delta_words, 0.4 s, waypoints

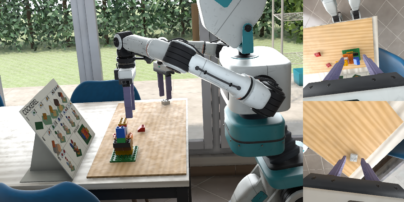R 21 678 2195, 0 100 0, -48 0 88, 60. L -116 540 1589, -1 100 0, -6 0 -100, 76. Base. Camera 733, -2 30 95, 100 7 0

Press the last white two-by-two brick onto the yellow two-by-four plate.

R right 0 tipaway 0 L right 60 up 33 near 120 tipright 1 B500500500
